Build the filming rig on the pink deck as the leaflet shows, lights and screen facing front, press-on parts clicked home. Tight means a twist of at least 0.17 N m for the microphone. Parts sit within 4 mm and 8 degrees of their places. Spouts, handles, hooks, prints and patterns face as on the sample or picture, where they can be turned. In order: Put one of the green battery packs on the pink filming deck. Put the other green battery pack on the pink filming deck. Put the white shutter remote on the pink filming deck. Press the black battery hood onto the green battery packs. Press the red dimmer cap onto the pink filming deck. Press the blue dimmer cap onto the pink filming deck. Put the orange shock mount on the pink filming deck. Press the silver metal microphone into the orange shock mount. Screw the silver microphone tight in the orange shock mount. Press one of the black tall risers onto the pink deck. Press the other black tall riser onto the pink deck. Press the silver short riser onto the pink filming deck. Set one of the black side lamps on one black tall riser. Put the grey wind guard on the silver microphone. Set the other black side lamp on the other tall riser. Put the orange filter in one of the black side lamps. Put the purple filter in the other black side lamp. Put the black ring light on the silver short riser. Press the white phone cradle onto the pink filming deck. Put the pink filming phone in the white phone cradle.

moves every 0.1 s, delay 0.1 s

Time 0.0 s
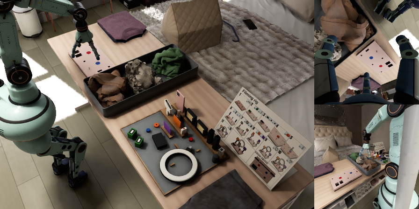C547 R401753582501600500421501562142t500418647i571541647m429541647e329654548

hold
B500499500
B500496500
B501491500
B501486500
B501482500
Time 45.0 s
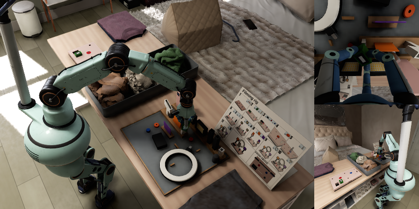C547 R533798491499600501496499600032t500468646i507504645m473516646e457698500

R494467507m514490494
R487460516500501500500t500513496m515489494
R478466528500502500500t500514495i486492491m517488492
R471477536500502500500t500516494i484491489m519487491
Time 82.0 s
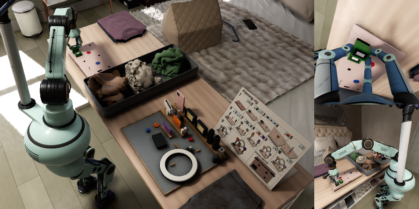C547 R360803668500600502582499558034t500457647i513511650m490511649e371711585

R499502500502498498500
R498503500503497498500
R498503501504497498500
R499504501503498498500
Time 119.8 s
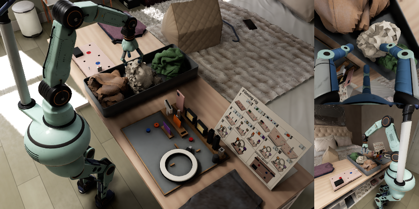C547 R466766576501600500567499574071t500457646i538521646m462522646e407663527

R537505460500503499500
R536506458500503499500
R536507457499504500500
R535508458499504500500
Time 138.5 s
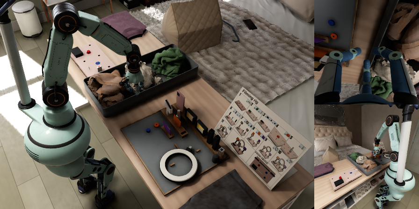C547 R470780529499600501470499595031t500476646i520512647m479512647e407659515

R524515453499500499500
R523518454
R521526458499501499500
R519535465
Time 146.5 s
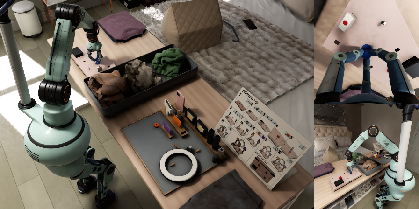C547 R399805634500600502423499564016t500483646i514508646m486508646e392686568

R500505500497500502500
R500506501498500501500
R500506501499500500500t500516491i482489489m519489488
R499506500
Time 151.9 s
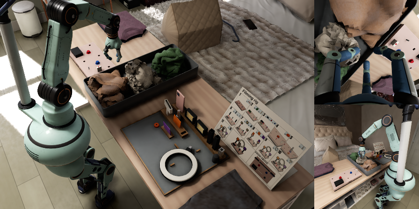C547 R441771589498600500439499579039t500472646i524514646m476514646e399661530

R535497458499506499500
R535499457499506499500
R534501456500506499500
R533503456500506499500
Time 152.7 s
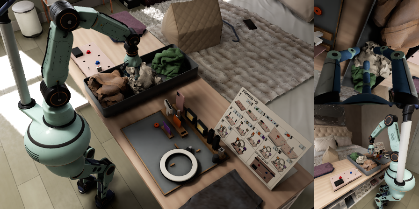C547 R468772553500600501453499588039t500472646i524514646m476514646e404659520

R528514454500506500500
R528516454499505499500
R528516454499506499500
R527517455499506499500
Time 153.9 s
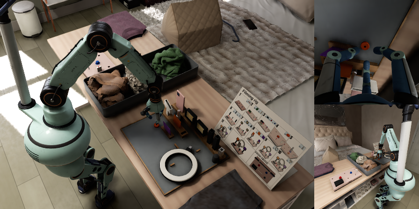C547 R496807504500600501471499596039t500472646i524514646m476514646e439677509

R500511500
hold
hold
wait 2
R501507500
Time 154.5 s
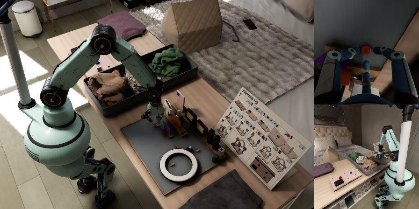C547 R496811504501600500471500596039t500472646i524514646m476514646e442680509

R501514500
R501517500
R501516500
R500510500
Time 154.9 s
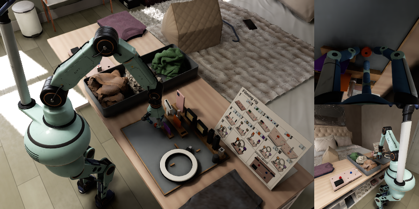C547 R497816504501600500471500596039t500472646i524514646m476514646e445683509

hold
hold
R500500500500500501500
hold
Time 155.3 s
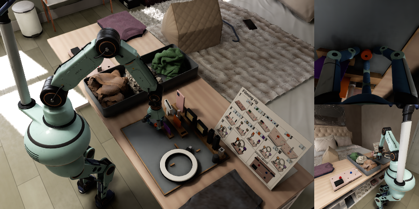C547 R497818504501600500471500596039t500473646i524514646m476514646e446685509

hold
Rt500504500i497498500m504498500
hold
Rt500504500
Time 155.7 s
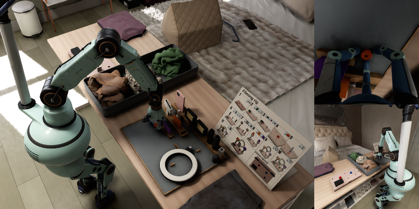C547 R497818504500600500471500596036t500474646i522513646m477513647e446685509

R500501500t500504500i497498500m504498500
Rt500504500i497498500m504498500
Rt500504500i497498500
Rt500504500i497498500m505497500
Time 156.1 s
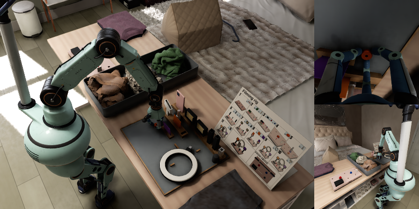C547 R497818504500600500471500596028t500479646i519511646m480512647e446685509

Rt500502500i496498500
Rt500501500i499499500m502499499
Rt500504498i495497498m506496497
Rt500507496i491495495m511494494
Rt500509496i490494494m512493494
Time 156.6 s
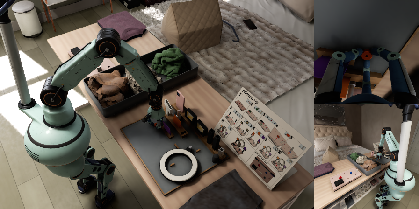C547 R497818504500600501471500596026t500480647i518510647m481511647e446685509

R500499500i490494495
R500490500
R500479500
R498465502
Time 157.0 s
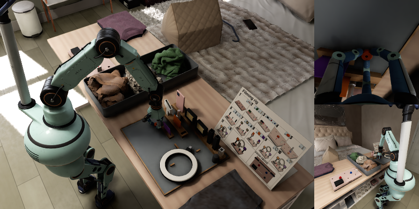C547 R497816504500600500471500596024t500481646i517510646m481511646e446684509

R496455504
R492451510500499500500
R486453517500497500500
R479459526500496500500
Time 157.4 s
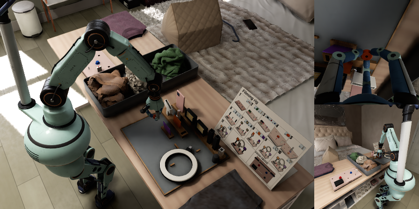C547 R495799506501600500471500596024t500481646i517510646m481511646e435674510

R474468532500496501500
R470477537500495501500
R467484540500494501500
R466489541500494500500
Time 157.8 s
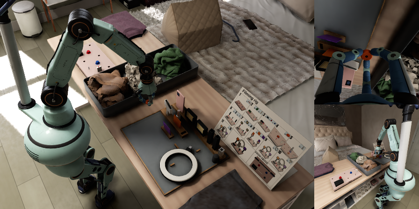C547 R482783522501600500463500593024t500481646i517510646m481511646e415663515

R466491541501495500500
R466492540501495501500
R465493541501494501500
R465494541500494501500
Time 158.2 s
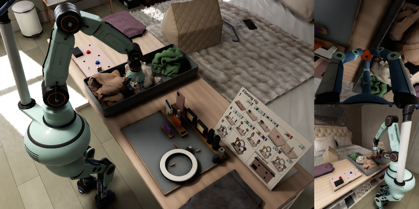C547 R469780537501600500457500590024t500481646i517510646m482511646e407660517

R464494541500494501500
R464495541501494501500
R464497540501494501500
R463498540501495501500
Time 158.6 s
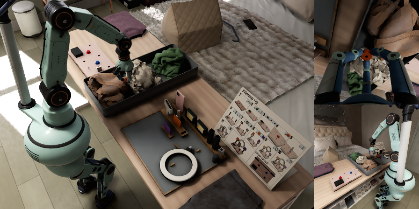C547 R454777555501600500449501586024t500481646i517510646m482511646e399658519

R462498539501495501500
R461499539501494501500
R461501539500494501500
R461502538500494501500
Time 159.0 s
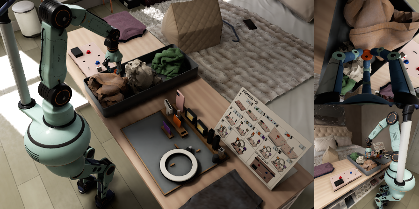C547 R437776572501600500442500581024t500481646i517510646m482511646e395657521

R461503538501494501500
R461504537501494501500
R460505537501494501500
R460505537501495501500
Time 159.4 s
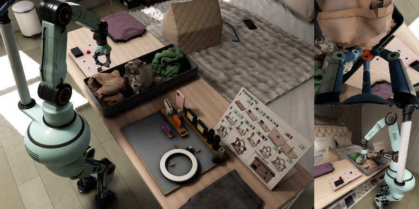C547 R420777588500600500435500576024t500481646i517510646m481511646e393659527

R460506537500495501500
R460508537500494501500
R461511536501494501500
R464520533501495501500
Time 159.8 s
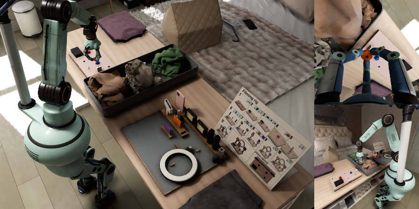C547 R403780604500600500429500570023t500482646i517508646m481511646e391663538

R467530529501495501500t500507497i490498496
R476539521
R485544514501498500500
R493538507
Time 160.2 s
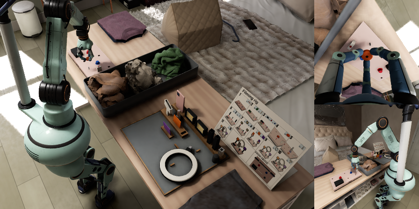C547 R389791616500600500424500565023t500482646i517508646m481511646e387670552

R497527503
R499514500
hold
hold
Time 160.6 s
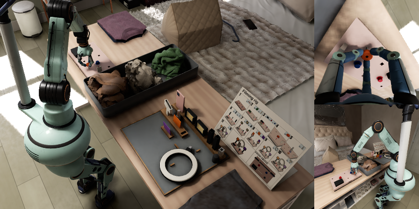C547 R387804618500600501423499564023t500482646i517508646m481511646e387677560

Ri489499496m511493495
hold
hold
R500501500
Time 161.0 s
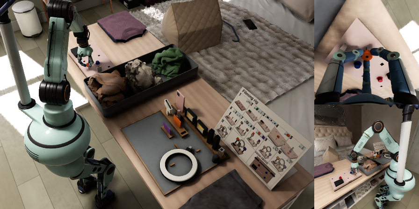C547 R387804618500600501423499564023t500483646i516510646m480511647e387676560

R500502499502500499500
R499503498503500499500
R499503498503500499500
R500504499503500499500
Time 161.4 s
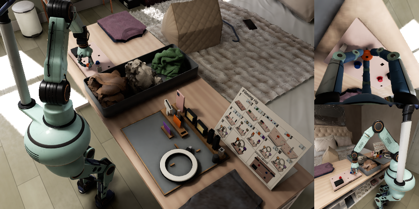C547 R387804618500600503423498564023t500483646i516510646m480510647e387676560

R500505500
R500506499
R500506499t500506497m513494494
R500506500
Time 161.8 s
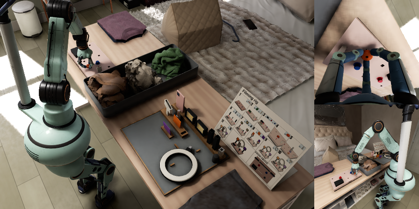C547 R387807618501600506423497564023t500483646i516510646m480510647e387676560

R500506500
R500506500
R500506500
R500505500
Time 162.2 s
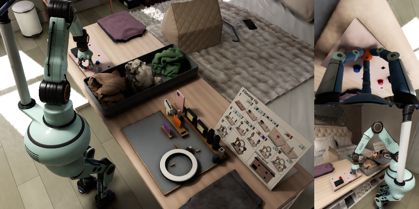C547 R387809618501600506423497564023t500483645i516510646m480511647e387678561

R500505500
R500506500
R500506500
hold
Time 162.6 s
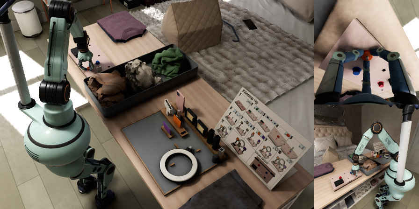C547 R387812618501600506423497564023t500483645i516510645m480511647e387679563

R500500500t499505498i491498496m513494494
hold
hold
hold
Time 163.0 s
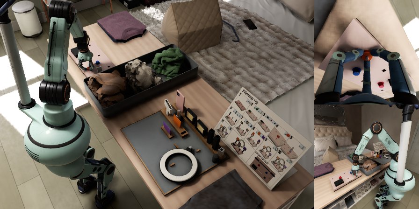C547 R387812618501600506423497564023t500483645i515510645m481512647e387679563

hold
Rt499505498i492497497m513492494
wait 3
Rt499504499i494498498m510494496
Rt500501500i498499500m503498499
Rt500499500i501501500m499501500
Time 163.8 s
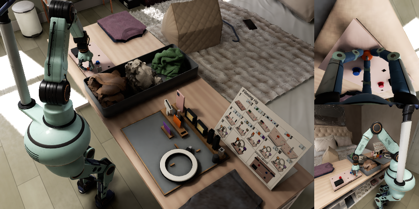C547 R387811618501600506423497564023t500482646i516511646m481512647e387679563

Rt500497500i503502500m497502500
Rt500495500i504503500m496502500
Rt500489500i509504500m493503499
Rt500487501i510504501m496501500
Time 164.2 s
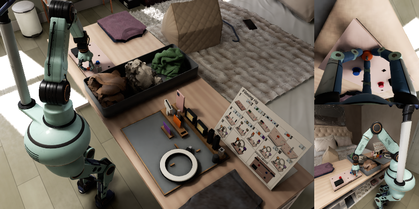C547 R387811618501600506423497564030t500479645i518512645m478514647e387679563

Rt500488501i510504501
R500499500t500491501i508503501
R500493500t500495501i505502501
R500487500t500504499i495497499m505497498
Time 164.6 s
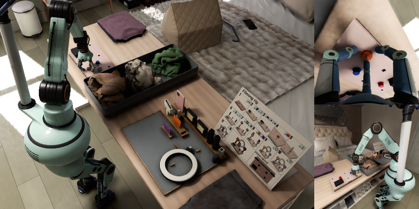C547 R387811618501600506423497564048t500466646i528516646m474515647e387679563

R500489500t500510498i489494497m509494496
Rt500504500i497499500m499500500
Ri499500500m499500500
Ri504502502m495503502
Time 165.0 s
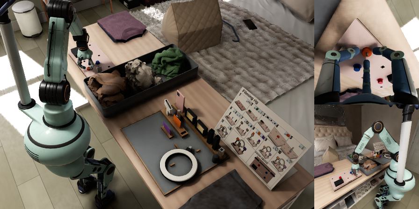C547 R387808618501600506423497564037t500472646i523513645m478512645e387677560

R500498500t500503501i498499501m502499501
R500490500
R502480499t500505500i496498500m504498500
R506467497500501500500t500501500i499500500m501500500
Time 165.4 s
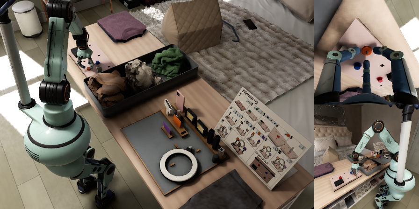C547 R387805618501600506423497564036t500473647i522513647m478513647e387676559

R512457493500503500500t500505498i495497498m505497498
R520456487500505500500t500503500i498499500m501499500
R529462482499506500500t500503499i497498499m504498499
R537471478499508500500t500505499i494496498m506496498
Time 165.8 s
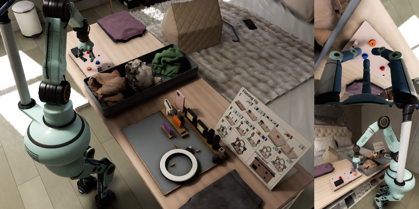C547 R394787613502600506427497568028t500478646i519511646m481511646e388667547

R541479475499509499500t500501500i499499500m501499500
R544485473500509499500t500503499i496497498m504498498
R545490472500510500500t500497501i504502502m496503502
R545491472499510500500
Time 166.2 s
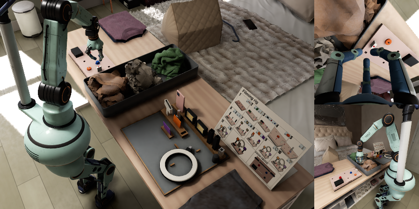C547 R412778602502600506436497577021t500480645i516509645m485509645e392661535

R545491472499510499500
R545492472499510499500m498501501
R545492471499509499500
R545493471500510499500
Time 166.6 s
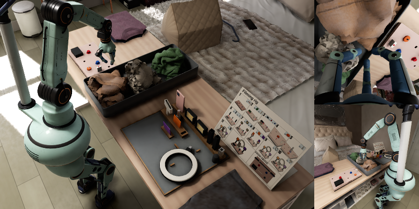C547 R434774588503600505450498587029t500477646i520511647m481511647e396659526

R545493471500510499500
R545494471499510500500
R545495471499510500500
R545497470499510499500
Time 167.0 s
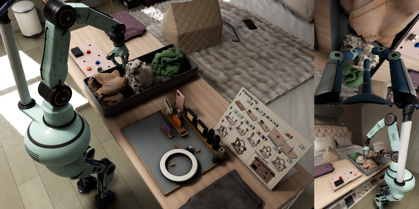C547 R453772575503600504464497593029t500477646i520511647m481511647e400659524

R544497470499510499500
R544498469499510500500
R544499469499510500500
R544500469499510500500
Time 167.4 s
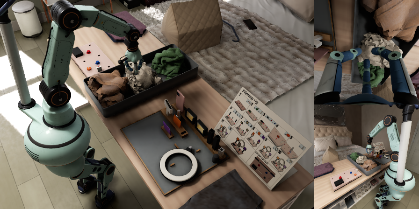C547 R470770563503600503477498597029t500477646i520511647m481511647e405660523

R544501468499510500500
R543502468500510500500
R543502468500510500500
R543502467499510500500
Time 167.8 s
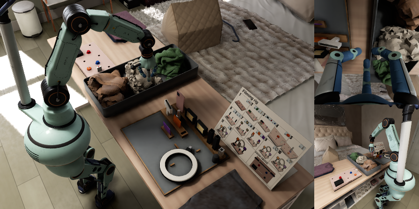C547 R489771549503600503492498600029t500477646i520511647m481511647e415664522

R543503467499509500500
R542504468499509500500
R543504467499510500500
R543504467499510501500
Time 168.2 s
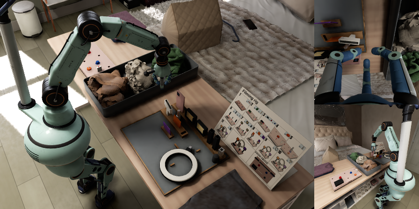C547 R507772535502600501506499600029t500477646i520511647m481511647e428671519

R542506468500510501500
R537515472500509500500
R530524477499507499500
R518527486499504499500
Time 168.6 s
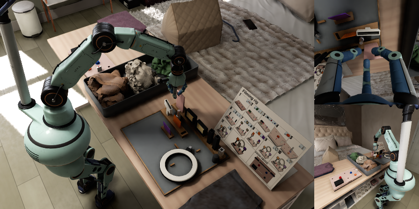C547 R524777521500600501520499598029t500477646i520511647m481511647e442681514

R507523494
R502513499
R500505500500500500500
hold
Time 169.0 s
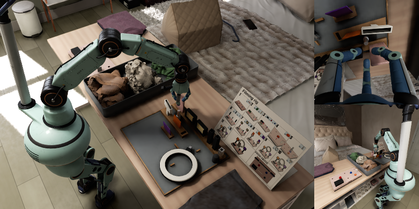C547 R528785518501600500522500598029t500477646i520511647m481511647e448688513

hold
hold
R500507500
R500515499
R501520499
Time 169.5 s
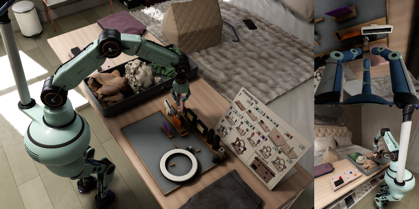C547 R528786518501600500522500597029t500477646i520511647m481511647e448688513

R500522499
R500524499
R500523500
R500523500
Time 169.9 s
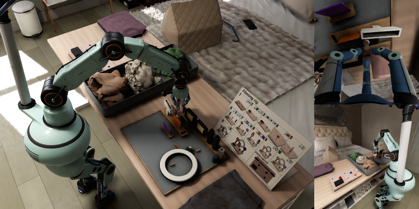C547 R528795518501600500522500598029t500477646i520511647m481511647e451692513

R500523500
R499521500
R500517500
R500510499
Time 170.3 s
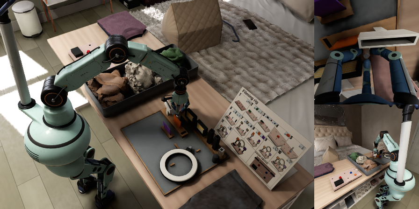C547 R528805518500600500522500598029t500477646i520511647m481511647e454696514

hold
R500500500
hold
hold
hold
